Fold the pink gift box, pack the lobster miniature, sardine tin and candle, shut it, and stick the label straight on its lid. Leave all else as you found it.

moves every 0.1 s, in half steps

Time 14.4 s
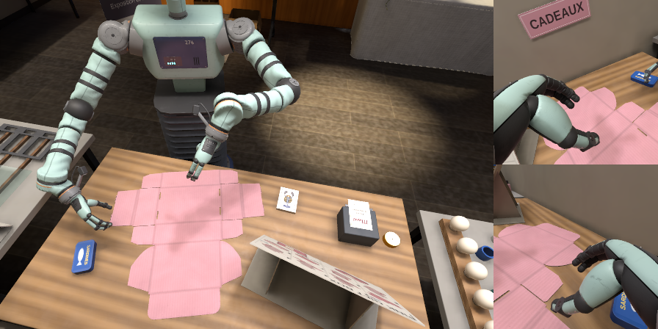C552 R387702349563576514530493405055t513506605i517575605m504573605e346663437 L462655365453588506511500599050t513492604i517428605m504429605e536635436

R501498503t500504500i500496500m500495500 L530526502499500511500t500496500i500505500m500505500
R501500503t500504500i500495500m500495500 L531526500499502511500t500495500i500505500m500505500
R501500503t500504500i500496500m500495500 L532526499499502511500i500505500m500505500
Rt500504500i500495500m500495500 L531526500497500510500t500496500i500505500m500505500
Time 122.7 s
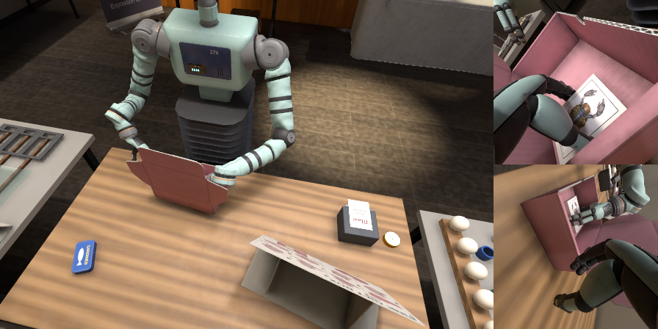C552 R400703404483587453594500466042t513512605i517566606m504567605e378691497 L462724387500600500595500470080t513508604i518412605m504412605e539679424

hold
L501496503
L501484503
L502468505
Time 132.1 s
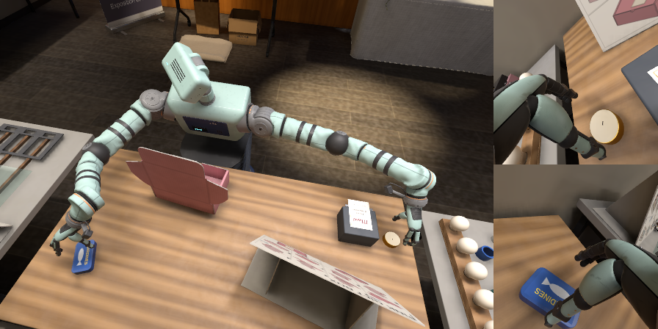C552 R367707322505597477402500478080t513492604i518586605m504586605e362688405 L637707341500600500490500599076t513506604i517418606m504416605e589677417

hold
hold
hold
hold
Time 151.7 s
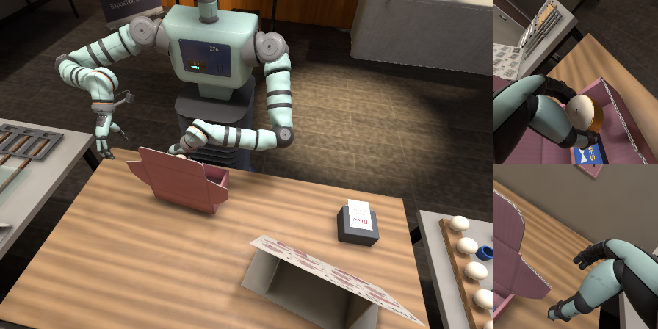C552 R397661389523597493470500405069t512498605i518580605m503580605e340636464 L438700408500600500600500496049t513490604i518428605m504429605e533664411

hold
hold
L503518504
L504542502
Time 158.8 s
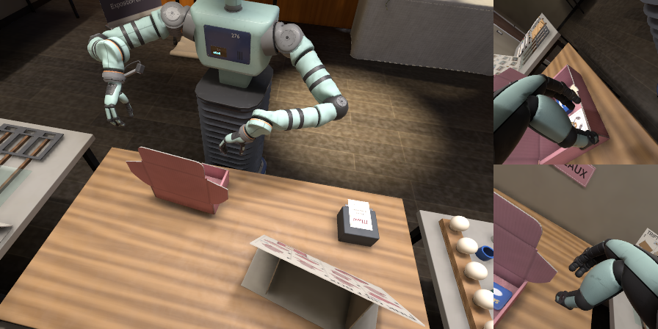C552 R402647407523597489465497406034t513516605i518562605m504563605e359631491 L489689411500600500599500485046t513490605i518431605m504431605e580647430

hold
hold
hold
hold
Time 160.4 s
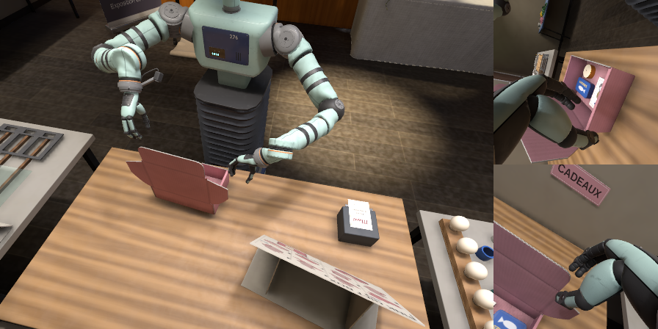C552 R423641388523597488469496405034t513516605i518562605m504563605e373628470 L498686378474592471583506445046t513490605i518431605m504431605e577649429

R559488456498498499500 L516490421475540514500
R555492454 L508488423475542518500
R551496459 L500492435475542523500
R546502463497500501500 L492494446473542527500
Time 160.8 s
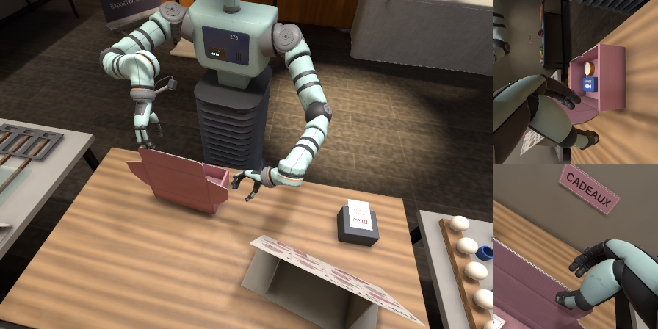C552 R434641379523597488470496405034t513516605i518562605m504563605e384626459 L498685363453582468564506424046t513490605i518431605m504431605e564649423

R534508473497498501500 L481498463469540529500
R521514486498498499500 L473502477468534526500
R511510497 L480502492478520516500
hold
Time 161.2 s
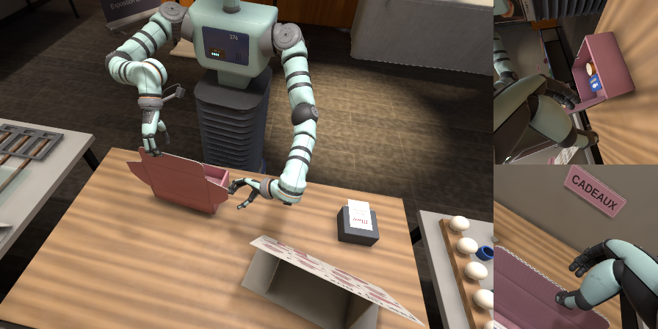C552 R440643374523596488470495405034t513516605i518562605m504563605e390627456 L493685357431564468542500409046t513490605i518431605m504431605e551647418

hold
L500496504500500500500
hold
hold
hold
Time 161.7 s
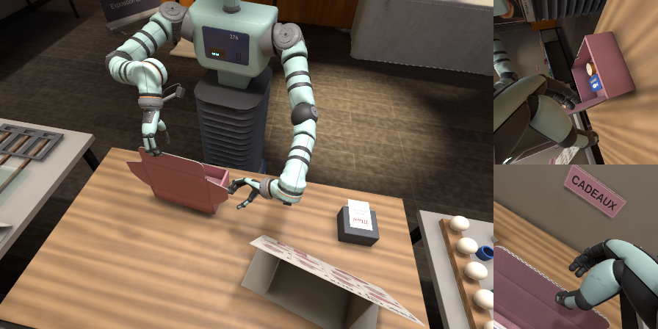C552 R440643374523596487470495405034t513516605i518562605m504563605e390627456 L494685357430564468542500409046t513490605i518431605m504431605e551647418

R498498504
R497498505 L500494504
R495496506 L499494506
hold
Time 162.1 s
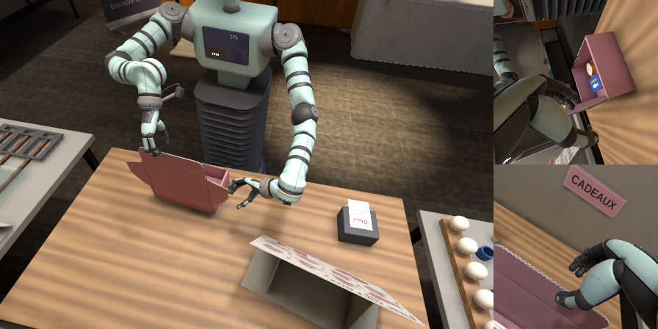C552 R439643374523596487470495405034t513516605i518562605m504563605e390627456 L493685357431564468542500409046t513490605i518431605m504431605e551647419

hold
hold
R505512503t500501500i500499500m500499500
R510524503t500508498i500495499m500498499
R509528500t500503500i500498500m500498500
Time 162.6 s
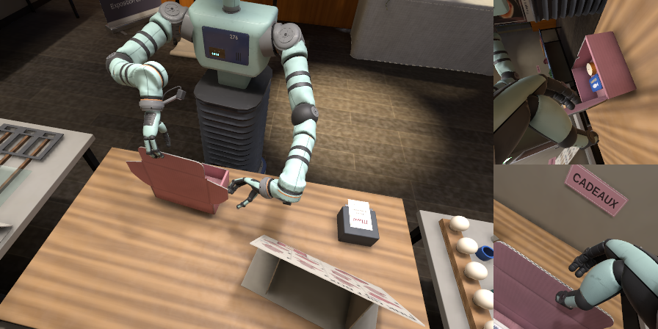C552 R440646374523596488470495405033t513516605i518562605m504562605e390629457 L493685357431564468542500409046t513490605i518431605m504431605e551647419

R507526499t500504500i500495500m500496500
R506524501t500502501m500496501
R504520500t500503500i500495500m500494500
R504516502t500504500i500495500m500495500
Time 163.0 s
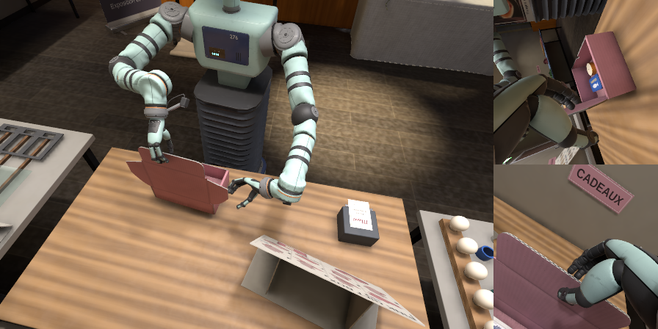C552 R442652374523596488470495405022t513522605i518556605m504557605e391632457 L493685357431564468542500409046t513490605i518431605m504431605e551647419

R502512501t500504500i500495500m500495500
Rt500504500i500496500m500495500
R501498503t500504500
Rt500508498i500494498m500497499
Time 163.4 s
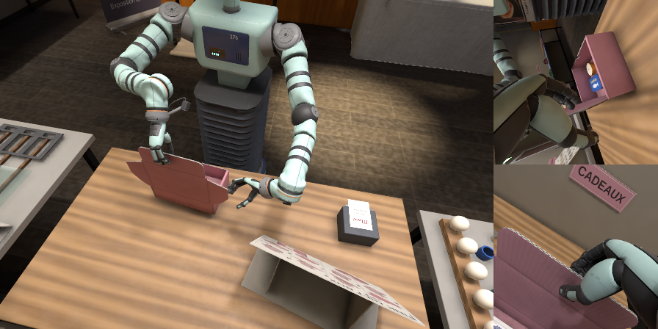C552 R442654373523596488470495405012t513526605i518551605m504551605e392633457 L493685357431564468542500409046t513490605i518431605m504431605e551647419

Rt499501500i500498500m500498500
Rt500501500i500499500m500499500
Rt501511497i499494498m500496499
Rt500500501i500499500m500498500
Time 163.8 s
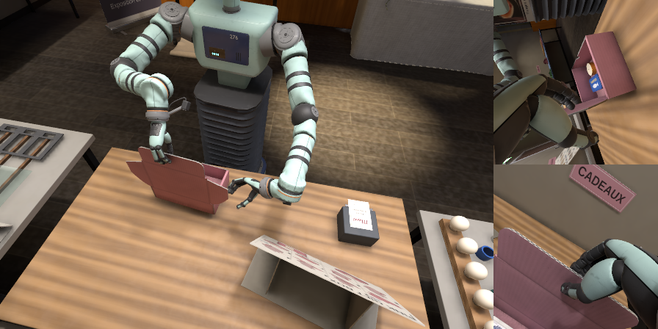C552 R442654373523596488470495405004t513531604i518547605m504549605e392633457 L493685357431564468542500409046t513490605i518431605m504431605e551647419

Rt500504498i500497499m500498499
Rt501512495i500491497m500496498
Rt503523488i499485493m500493496
Rt503525486i499483491m500492496
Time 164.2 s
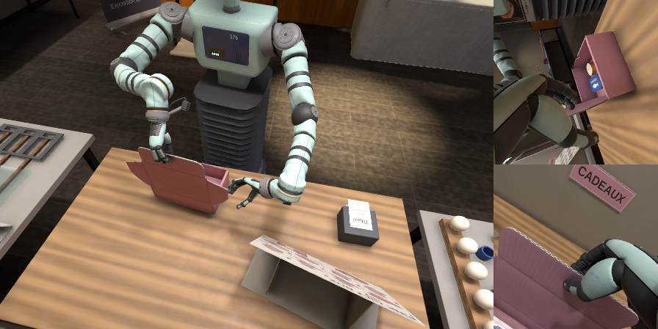C552 R442654373523596488470495405000t513535602i518545604m503546603e392633457 L493685357431564468542500409046t513490605i518431605m504431605e551647419

R500498509492500503500t503525486i498482490m500492496
R503498520477500506500i499482491
R506500528468500510500
R505500530465500511500
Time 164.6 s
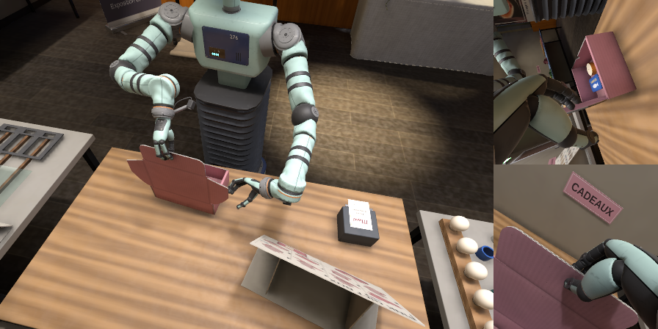C552 R443654376518594470471476407000t513536602i517545604m502546604e389637460 L493685357431564468542500409046t513490605i518431605m504431605e552647419

R506502528463500510500
R506504528463500510500
R508506529466500509500
R508508529466500509500t503522488i499480489
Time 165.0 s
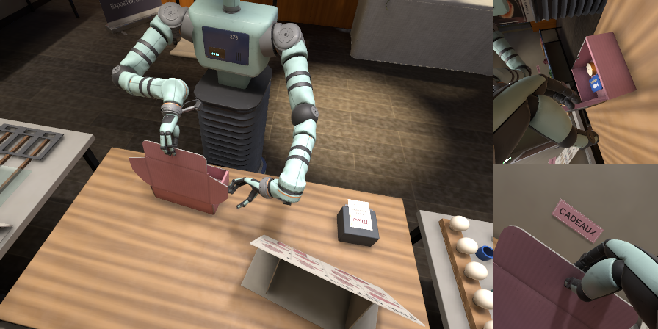C552 R444655381511585449473453416000t513537602i517546605m502546604e386646466 L493685357431564468542500409046t513490605i518431605m504431605e551647419

R508510529465500511500
R508512529465500511500
R508514529465500511500
R509516527465500511500 Lm499502500
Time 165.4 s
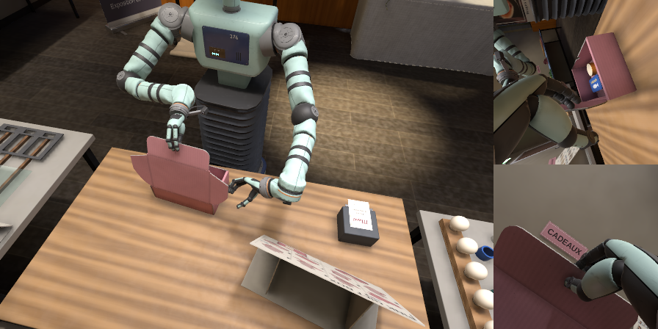C552 R446657387504567426479428434000t514537602i517546605m502546604e385655472 L493685357431564468542500409047t513490605i518431605m504430605e551647419

R506520523463500510500e499528524
R505526521463500510500e498524521
R504534518468500510500t502520489m502491495
R503542515470500509500 Lm500502500
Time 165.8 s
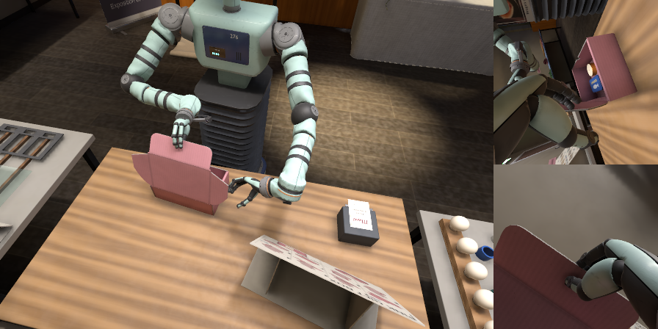C552 R447660391499545411486412455000t514539601i517548605m504547604e385660477 L493684358431564468542500409047t513490605i518431605m503431605e551647418

R504550513476500508500t500509496i500488495m501494498
R504554509481500506500t500498501i500499500m499498500 Lm500502500
R504554505484500505500t500498501i500501500m498500500
R504552505487500504500t500498500i499502500m499500499e517518506
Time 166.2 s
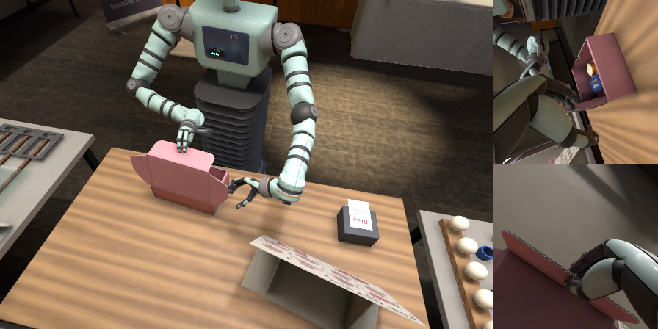C552 R448670394498530405490405470003t513535602i518550606m503551606e388667481 L493685357431564468542500409046t513490605i518431605m503432605e551647418

R504550502488500505500t500501499i499499499m499497498
R501548498489500503500t501501499i500499499m500496498
R497548492489500503500t501496499i500504499m500498497
R494548486491500504500t501487500i500511499m501502497
